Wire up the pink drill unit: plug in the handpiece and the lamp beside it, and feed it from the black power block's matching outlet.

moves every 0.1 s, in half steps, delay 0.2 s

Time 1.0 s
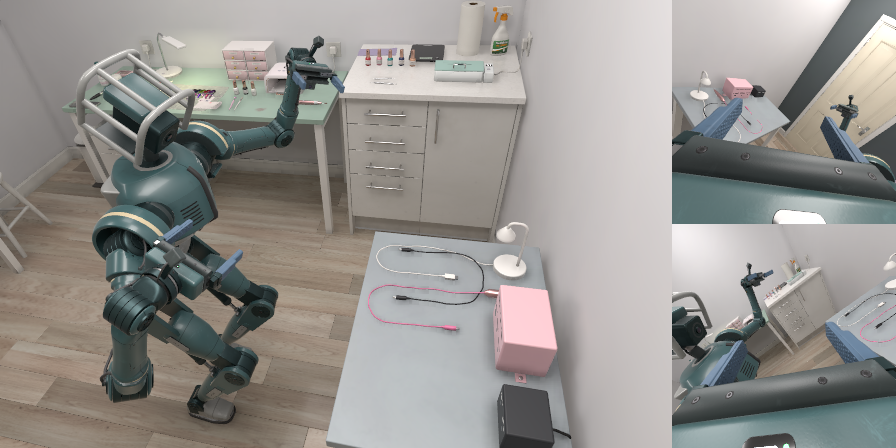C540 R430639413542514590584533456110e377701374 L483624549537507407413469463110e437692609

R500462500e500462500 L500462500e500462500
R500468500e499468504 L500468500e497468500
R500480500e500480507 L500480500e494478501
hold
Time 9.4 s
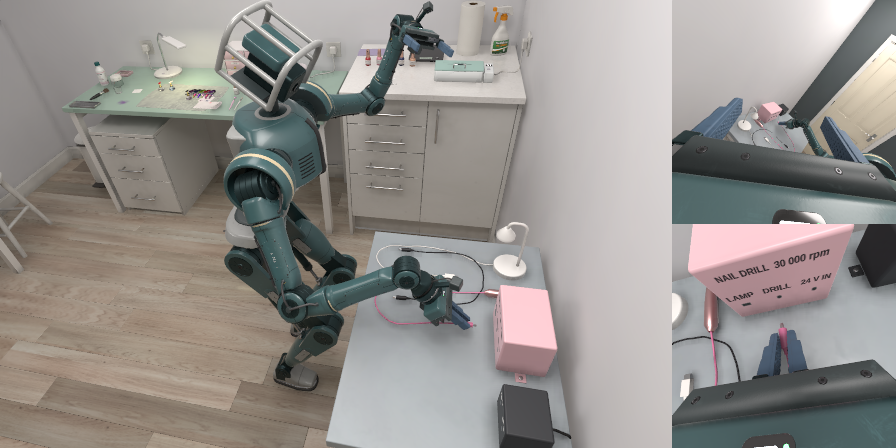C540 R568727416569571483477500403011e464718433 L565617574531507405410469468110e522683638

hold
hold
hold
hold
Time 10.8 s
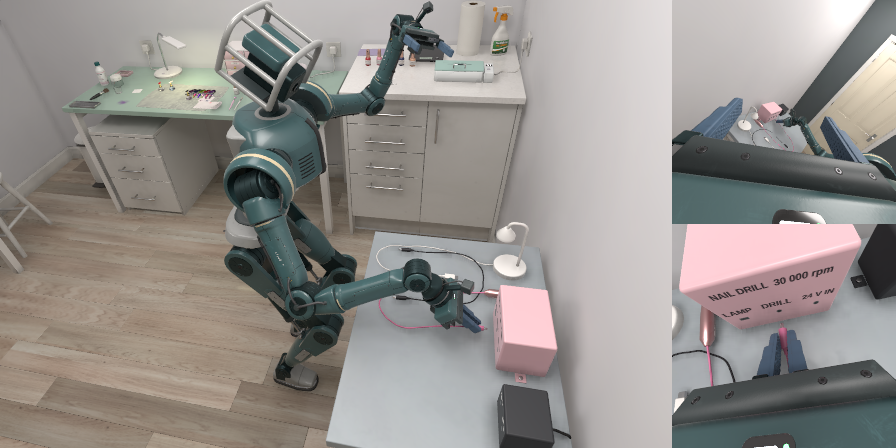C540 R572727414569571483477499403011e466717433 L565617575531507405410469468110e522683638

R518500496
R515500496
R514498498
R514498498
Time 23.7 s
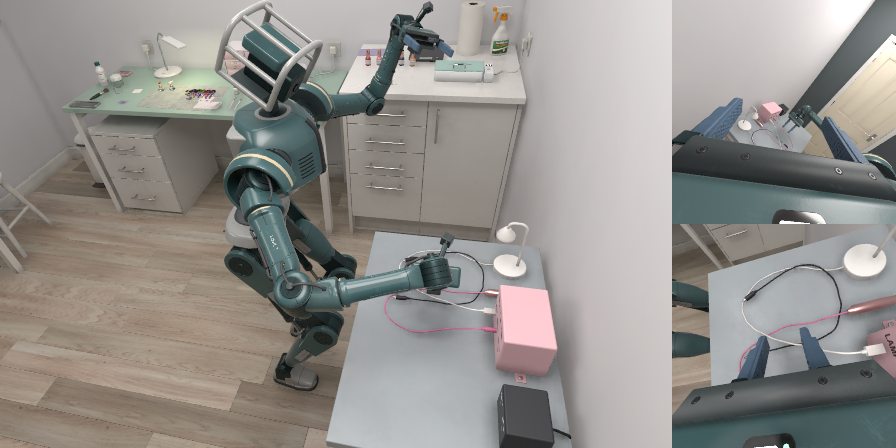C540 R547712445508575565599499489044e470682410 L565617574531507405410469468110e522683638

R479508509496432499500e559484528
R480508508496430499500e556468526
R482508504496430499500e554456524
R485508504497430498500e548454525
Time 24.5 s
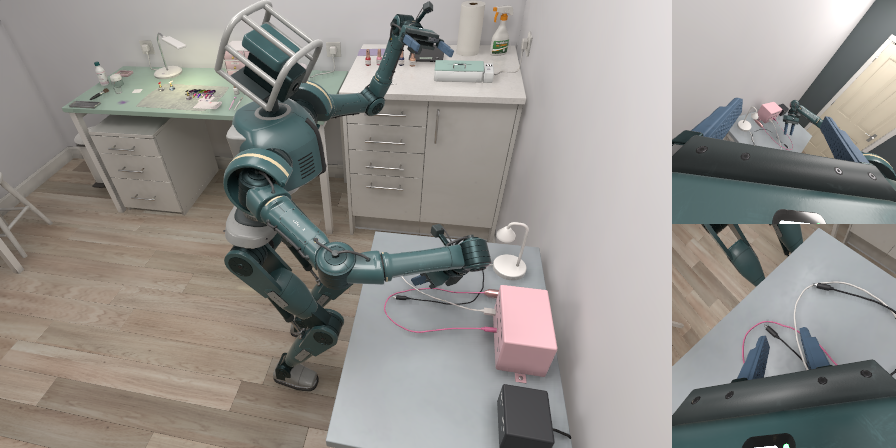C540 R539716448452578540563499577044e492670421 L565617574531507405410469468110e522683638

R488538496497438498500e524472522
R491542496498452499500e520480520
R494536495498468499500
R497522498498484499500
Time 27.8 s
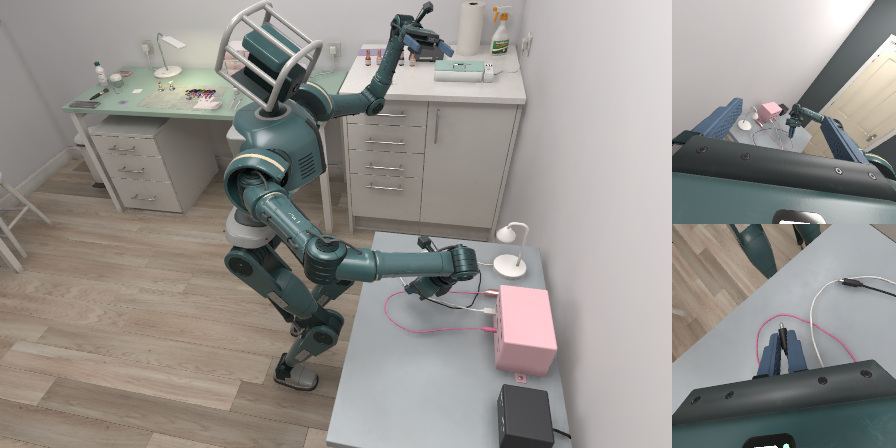C540 R534719440464580548580500560011e481662412 L565617575531507405410469468110e522683638

R513498475500568500500
R516498475500568500500
R519498474501568498500
R520498472501570498500
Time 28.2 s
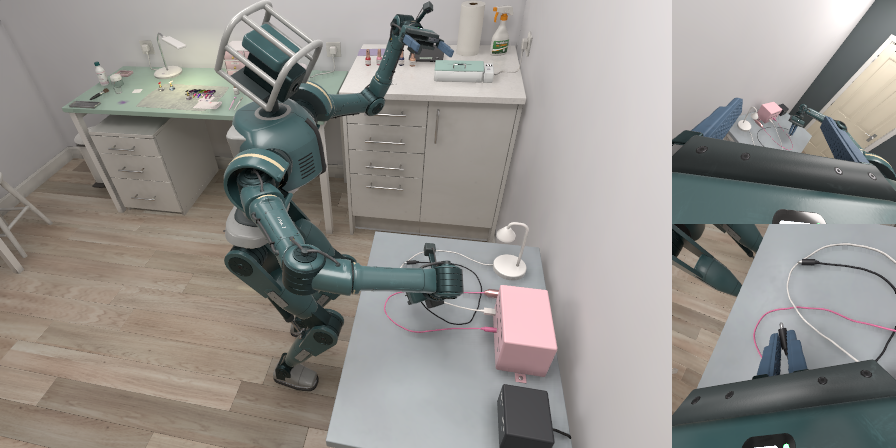C540 R536719436487580559598500522011e469662406 L565617574531507405410469468110e521683638

R520498470501570498500
R522500466500568500500
R526500464500568500500e454492489
R529502464500570500500e460490491
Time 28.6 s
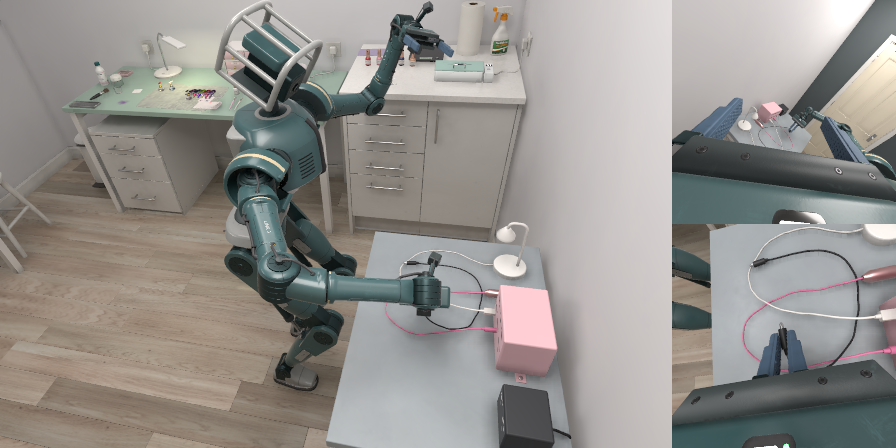C540 R541718429520580557594500467011e457662402 L565617574531507405410469468110e521683638

R531502461501570498500e463492493
R532504456501568498500
R536502454500568500500
R536506454500570500500
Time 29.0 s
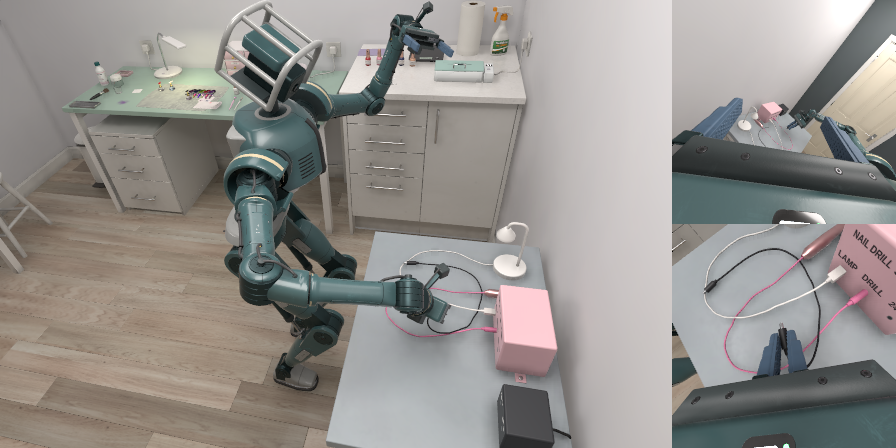C540 R548719421545579541567500426011e450661401 L565617574531507405410469468110e522683638

R537504453501570498500
R534506453501568498500
R536508454500566500500
R536512457500564500500
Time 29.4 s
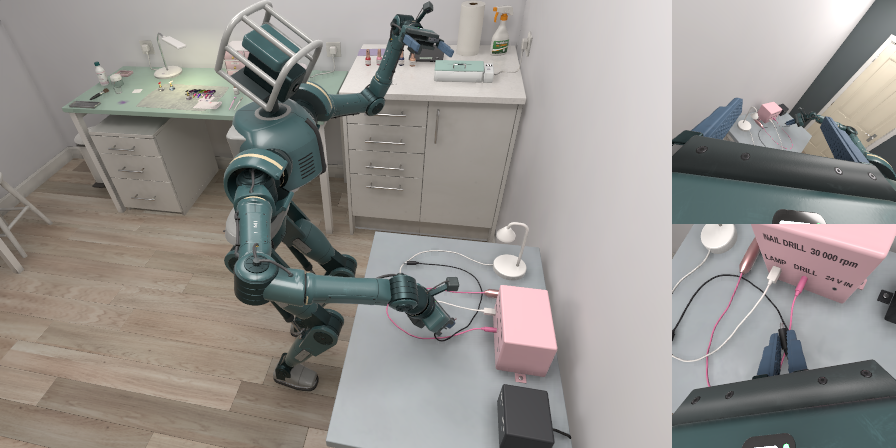C540 R555720413558579518530500405011e449660401 L565617574531507405410469468110e522683638

R542520459500560500500e547492510
R544530463501554498500e556496511
R542532473500538500500
R532530484500522500500
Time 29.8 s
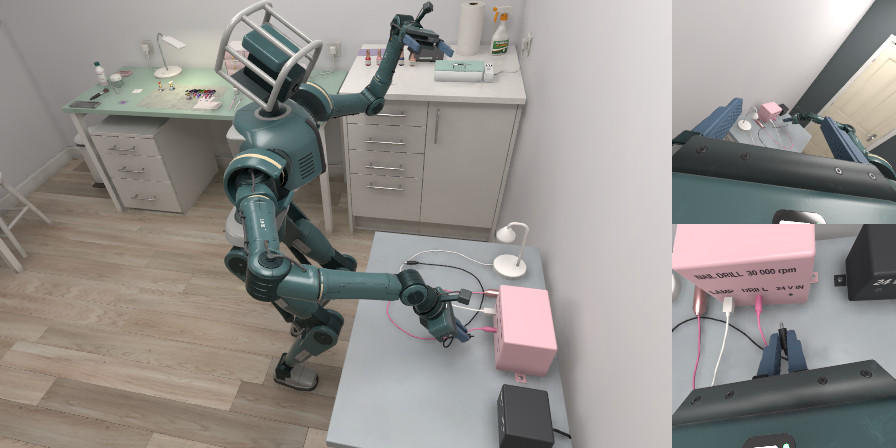C540 R564725404560579491485501401011e458659402 L565617575531507405410469468110e521683638

R517518493500510500500
hold
hold
hold
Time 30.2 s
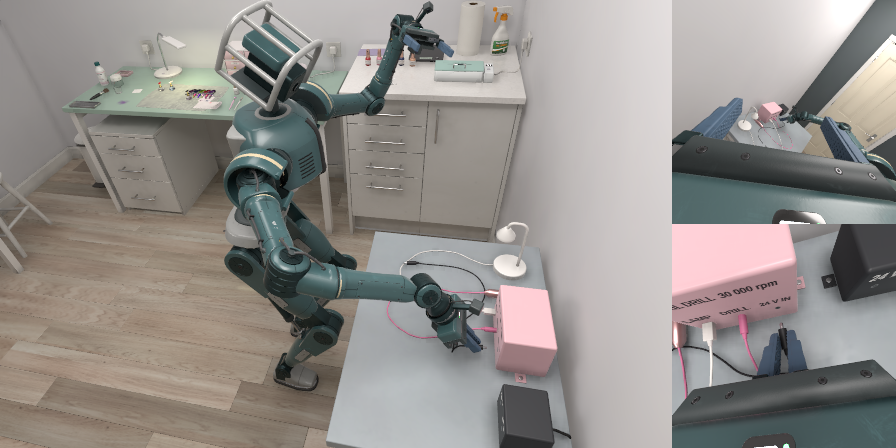C540 R568728402559580487478500402011e464660404 L565617575531507405410469468110e521683638

R508502499
R520502497
R524502498
R522500496
R518500496
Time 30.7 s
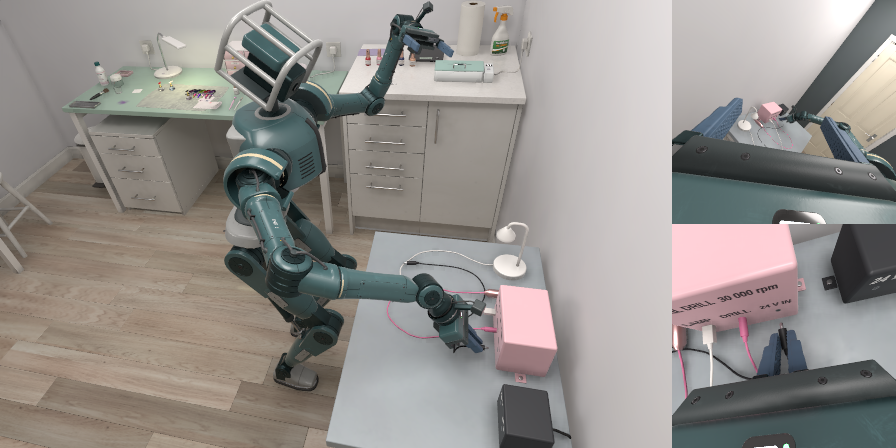C540 R571729402559580487478501402011e467661405 L565617575531507405410469468110e521683638

R515500496
R512500497
R514498495
R515498496
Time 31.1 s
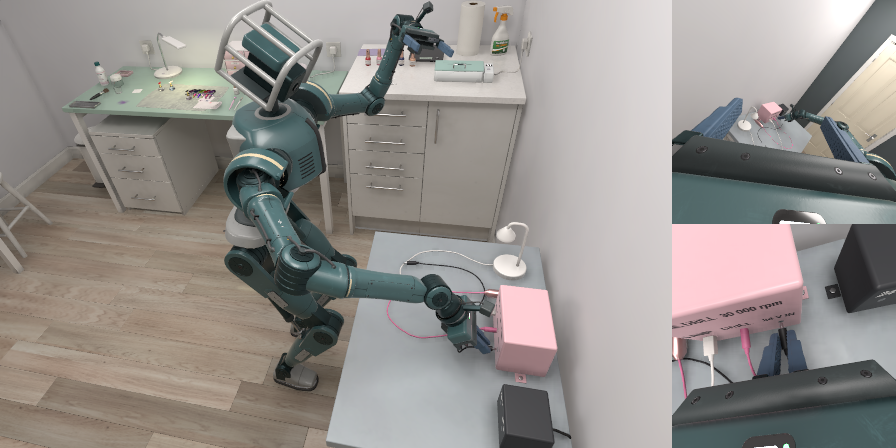C540 R574729401559580487478501402011e470661406 L565617574531507405410469468110e521683638

R519496494
R519496494
R522496494
hold
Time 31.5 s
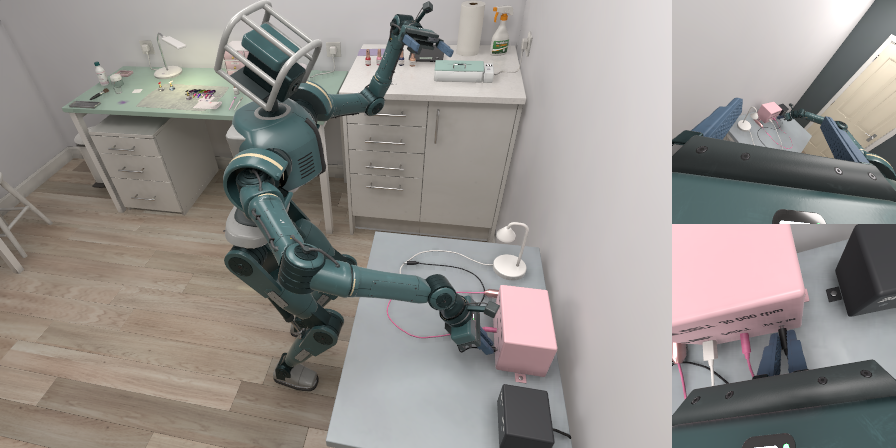C540 R575729401558581488478501402011e472661407 L564617575531507405410469468110e521683638

hold
R510496497
R504498498
R500500500
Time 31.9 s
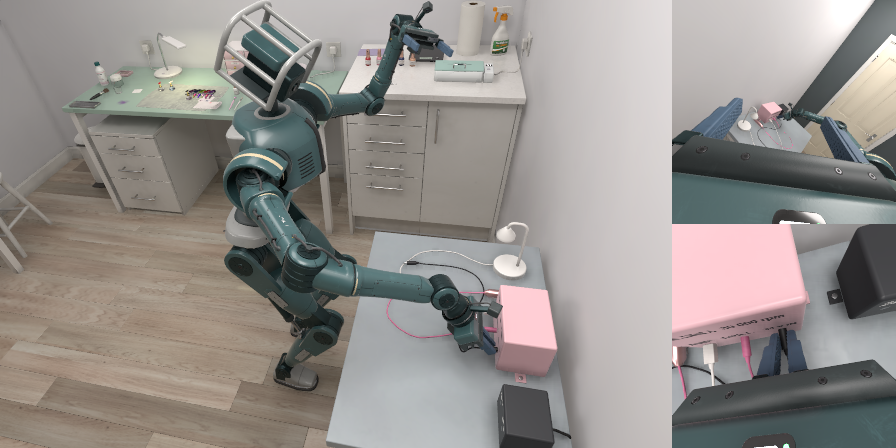C540 R576729401558581488478501402011e473661408 L564617575531507405410469468110e521683638

R497500500
R497500500
hold
R497500500
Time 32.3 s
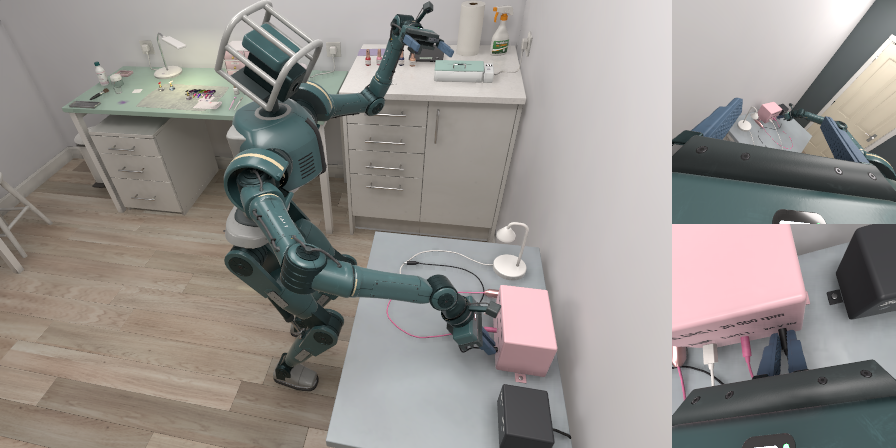C540 R576729401559580487478501402011e472662407 L565617574531507405410469468110e521683638

hold
hold
R497500500
R498500499500500500518
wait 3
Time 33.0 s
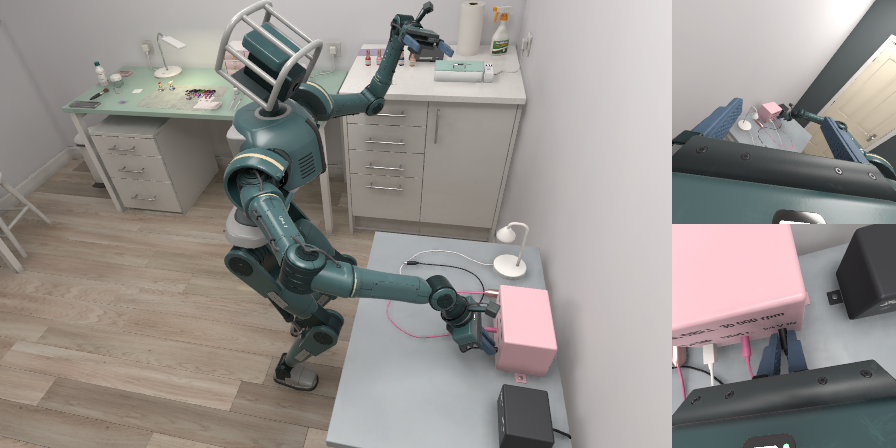C540 R576729400559579487478501402024e471662407 L565617575531507405410469468110e521683638

R499498502
R484484505
R467466511500498500515
R450452525500484500500
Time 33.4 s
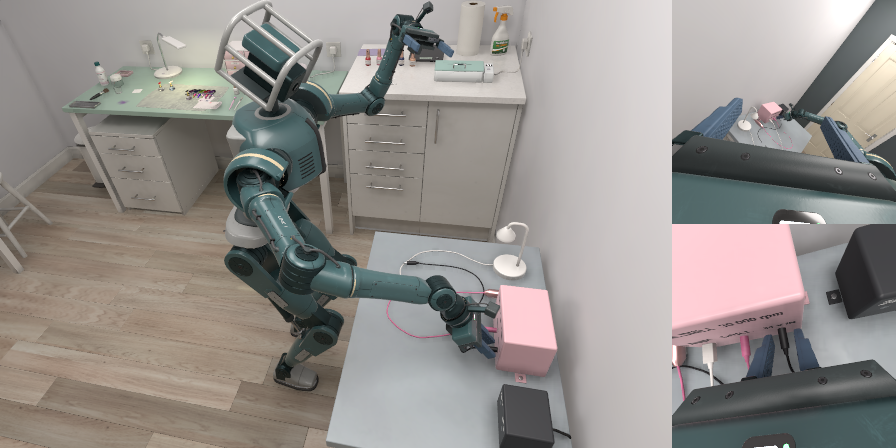C540 R574728401559579487478501402029e470661406 L565617574531507405410469468110e521683638

R444446543500468500500
R452458559499452502500
R466474567500440503500
R478488568500432503500e484496498
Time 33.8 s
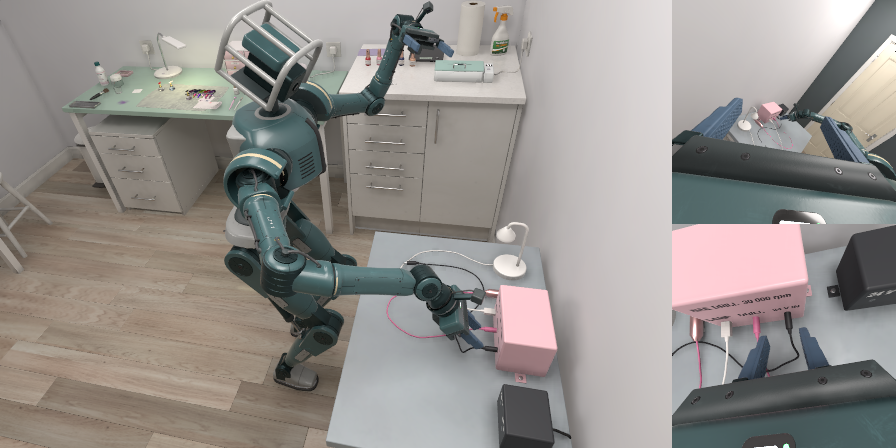C540 R564718409561579499498500400044e457658402 L565617575531507405410469468110e521683638

R481492568502432501500
R483492567500432500500
R482494566500432500500
R480494565500432500500
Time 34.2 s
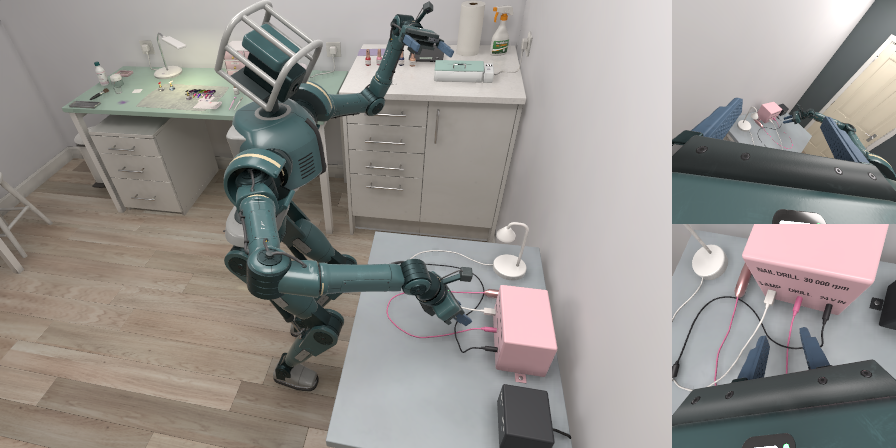C540 R560716421556580524539500408044e456658402 L565617574531507405410469468110e522683638

R480494565500432500500
R481494563500432500500
R481496563499432502500
R484496563500434500500
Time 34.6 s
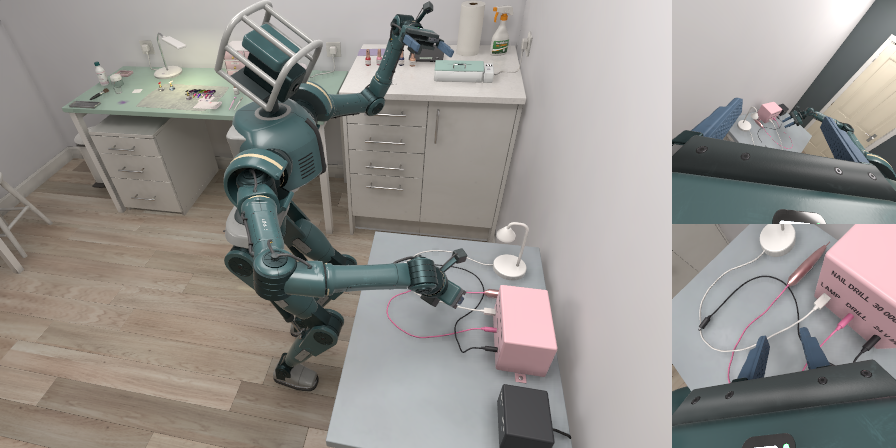C540 R556714434539579547577500436044e461660403 L565617574531507405410469468110e522683638

R484498563500434500500
R485500561500434500500e561496525
R487500559499432502500e565496533
R489500556499432502500
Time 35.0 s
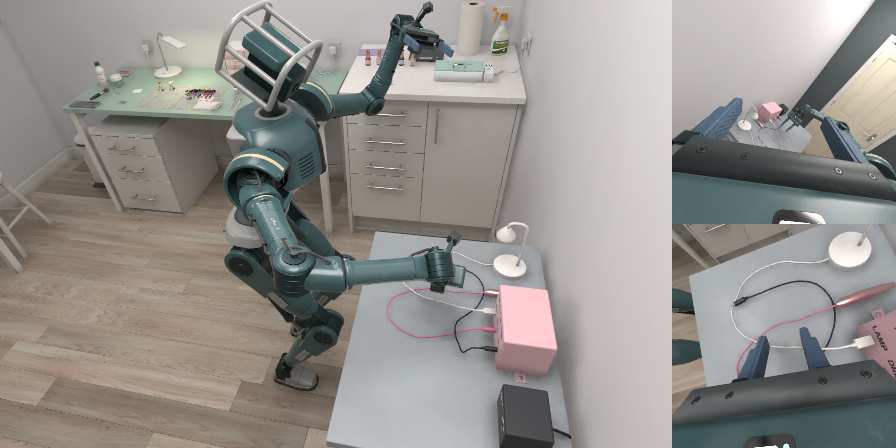C540 R551714449509579560599500485044e472661407 L565617574531507405410469468110e521683638

R489504556500434500500
R492504556500434500500
R494504555500434500500
R496506556500434500500
